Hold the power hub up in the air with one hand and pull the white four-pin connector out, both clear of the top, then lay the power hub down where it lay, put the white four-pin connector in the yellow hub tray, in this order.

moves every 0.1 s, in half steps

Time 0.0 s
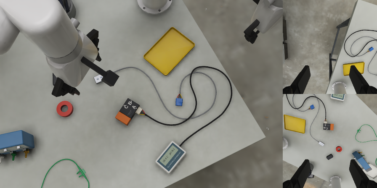C572 R452682321502600500450501413089e353615363 L566705359500600498422499438089e482613419

L500500500500500500460
R500512500497500496500 L487500492500496502460
R500532500495500491500 L465502477499492506460
R500556500490502485500 L438504458497486510460
R502574498487502480500 L420506446496482515460
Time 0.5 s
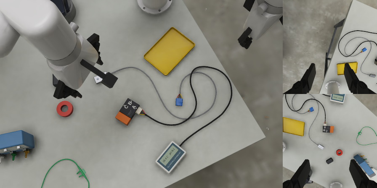C572 R452689321508600496449501414089e350615364 L558705353495600497426495433064e482614419

R504582497485502476500 L409506440494478517465
R503586496484502474500 L405506436494476519500
R503586496482502474500 L405508436495476521500
R505586493482502474500 L404508434495476521500
R505586495482502474500 L405512438495474521500
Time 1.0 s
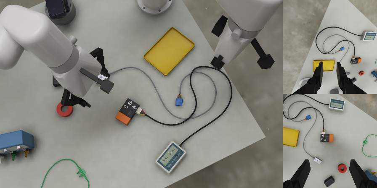C572 R453710320528595483448500414089e346614366 L535707338481598491444481420033e480614420

R507584493482502472500 L405512436493472523500
R507576493484502474500 L414514443493472521500
R507564495487502478500 L425514450495474521500
R509552495489500479500 L436514456494478519500e501500492
R512550498492500483500e560518496 L446514461494478517500
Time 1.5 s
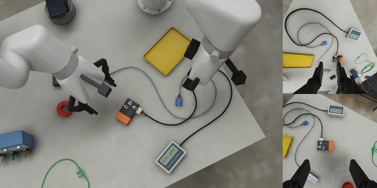C572 R455726318544585472447500415089e354616362 L516710325468593481466470411033e481614419

R506554499494500487500e580524524 L455514468494480515500
R503552504497500490500e596534570 L464514475496480515500
R501540494493500491500e600546601 L467514476496482515500
R508526487488502487500e595560608 L467516476494482515500
R520516483488502484500e590574599 L471520480494480515500
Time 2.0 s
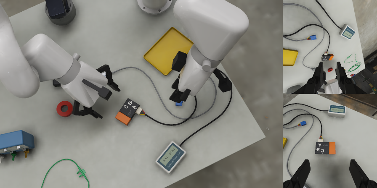C572 R457735318552579467446501416089e375625377 L507714318460587472485463408033e483613417

R511532488490502487500e583580580 L478522485494478515500
R507524491493500491500e555558549 L489514491497484510500
R503512494495500495500e525528521
hold
hold
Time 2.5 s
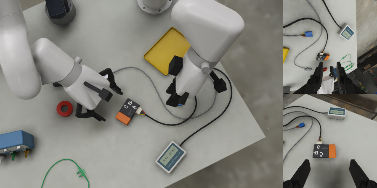C572 R459739317556575464447500416089e386635387 L505716316458584467495462408033e484613417

hold
hold
R521518503500502500500
R541536507
R545548508
R530546496
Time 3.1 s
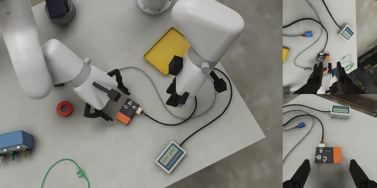C572 R465745318556575464446500416089e390640388 L505716317458584467495461408033e484613417

R518538496
R510524497
R504512497
hold
hold
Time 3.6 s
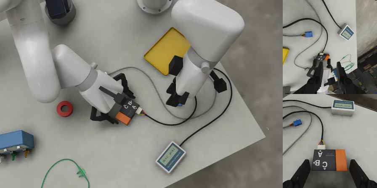C572 R467750317556575464446500416089e395646387 L505716317458584467495461408033e484613417

R500498500500500500460
R500498500500500500460
R500500500500500500460
R500500500500500500460
R500500500500500500460
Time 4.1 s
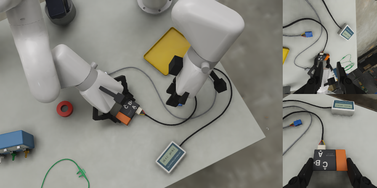C572 R467750317556574464446500416075e394646387 L505716317458584467495461408033e484613417

R500500500500500500490
R500500500500500500490
R500500500500500500490
hold
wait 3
R500476498496496503500 L494502501
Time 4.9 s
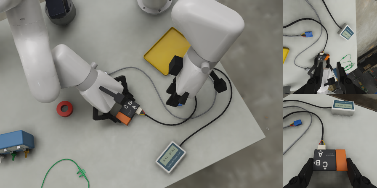C572 R467750317556574464446500416075e394646387 L505716317458584467495461408033e484613417

R500454498490490503500e476470503 L486502504
R499436494485482506500e468460502 L477504507
R495440493483476510500e469462496 L471504506
R497444490479472511500 L461510507
R496456488480470513500 L453512508
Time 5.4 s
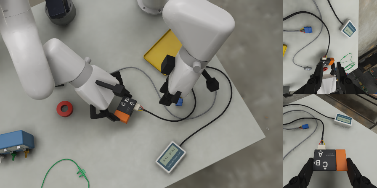C572 R466737315558573463460486409075e388638388 L499717318458584467495461408033e481614419

R497466492480470513500 L449518509
R496468486479472511500 L450520507498500500500
R497476490479472511500 L450524505
R497480490481472511500 L454526500
R497484490483476508500 L459526497500502500500
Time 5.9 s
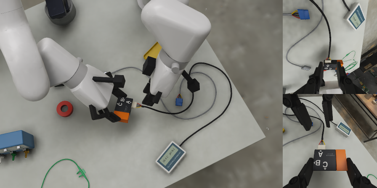C572 R466731313559573465485467407075e386636387 L487723319458584466495461408033e480614420

R497488490487482508500 L469524498
R499494496493488505500 L484514498
hold
hold
L500500500
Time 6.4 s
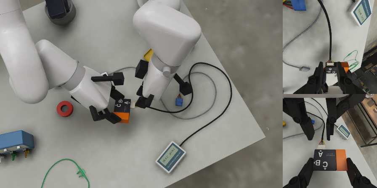C572 R465729312560573466495461408075e387636386 L483726318457584467494461408033e481614418

hold
L492510497
L478528489500498500500
L470538486
L478530487
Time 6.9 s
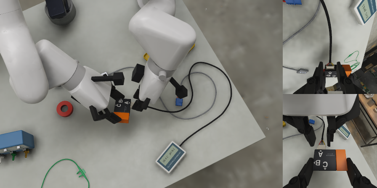C572 R465729312560573466495461408075e387636386 L479730317457584467495461408033e485613414

L487516494
L496506497500498500500
hold
hold
hold
L498500500500502500467
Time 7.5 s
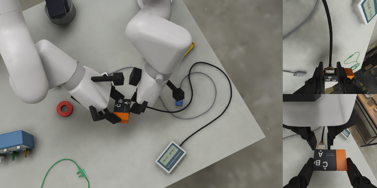C572 R465729312560573466495461408075e386636386 L478732316458584466496461408033e487613411

hold
hold
hold
hold
hold
L498502500
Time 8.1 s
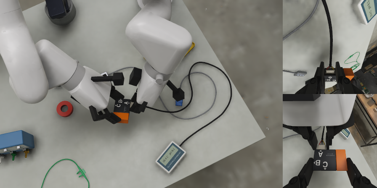C572 R465729312559573466495461408075e386636386 L478732316458584467496461408026e487613411

R502500502500500498500 L498500500500500500500
L498502500
hold
R502498500
L498500500
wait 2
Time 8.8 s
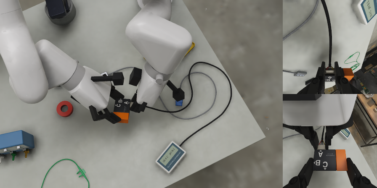C572 R465729312560573466495461408075e387636386 L478732316458584466495461408022e487613411

R498502500498500500500 L504500497500498498500
R494506499498500502500e505506505 L510500497
R490508499499500504500e505506505 L513500494499502494500
R488510498499498506500 L515498494499504494500
L518498496498494498500
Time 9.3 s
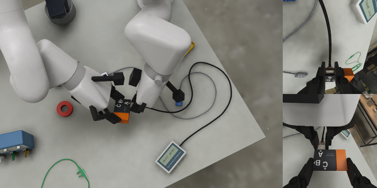C572 R465729312559573465495460408075e387637388 L478732316459585467492461408022e488613411

L518498498498484502500
R486508500 L518498496500494500500
L517494492499506494500
L518496496499500496500
L518498498498486502500
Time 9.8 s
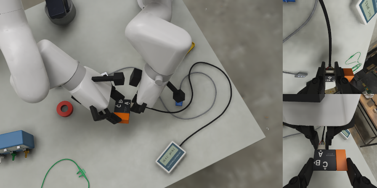C572 R465730312559573466496460408075e388637388 L479733316459585467494461408022e488613410

L518498498498492500500
L517496494499506494500
L517496494499500496500
L518496498500488502500
L518496498498492500500
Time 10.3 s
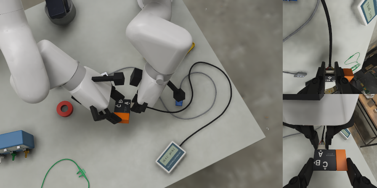C572 R465730312560573466496460408075e388637387 L479733316458584466496461408022e488613411

L517496494497504494500
L517496494499500496500
L518498498500488502500
L518496498500492498500
L519496493497504494500
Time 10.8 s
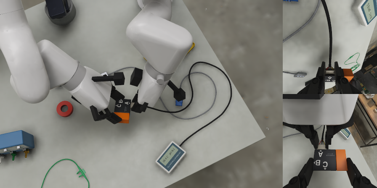C572 R465730312560573465496460408075e388637387 L479733316459585467495461408022e488613411

R484506498 L519496493497500496500
L520498497500488502500
L520496497500492498500
L519496493499504494500
R484508498 L519496493497498496500
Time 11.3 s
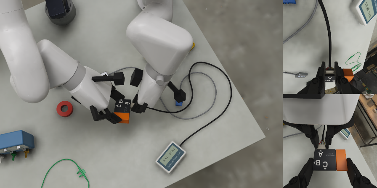C572 R465730312560572465495460409075e388637388 L479733315458585468492461408022e488613410

L520498497498486502500
L520496497498492498500
L519494493499506492500
L519494491499510492500
hold
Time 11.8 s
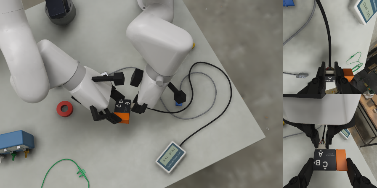C572 R465730312560572465495460408075e388638388 L479733315459585468490461408022e489613410

hold
hold
hold
L518498498498486502500
L516498498499478504500
L518496498500490500500
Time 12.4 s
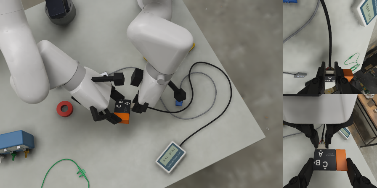C572 R465730312560573466496460408075e388637387 L479733316459584466497461408022e488613410

L517494494499504494500
L517494494499500496500
L518498498498486502500
L518496496498492500500
R484508500 L517496494497504494500
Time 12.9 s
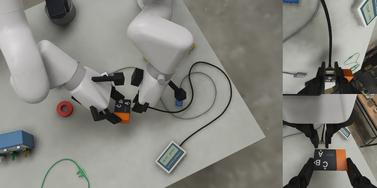C572 R465730312560572465496460409075e388637387 L480733315458584466495461408021e488613410

L517494494499500496500
L518498498500486502500
L520496497500492500500
L519496493497504494500
L519494493497500496500
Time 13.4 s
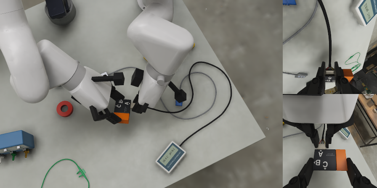C572 R465730312560572465495460409075e388637388 L480733315458585467492461408021e489613410

L520498497500486502500
L520496497500492498500
L519496493497504494500
L519496493497500496500
L520498497500486502500
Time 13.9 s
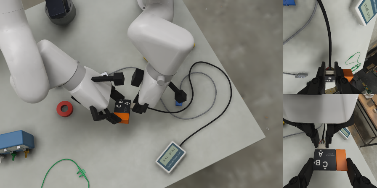C572 R465730312560573465496460408075e388637388 L480733315458585467494461408021e489613410

L520496497500492498500
L519494493497506492500
L519494491497508492500
hold
hold
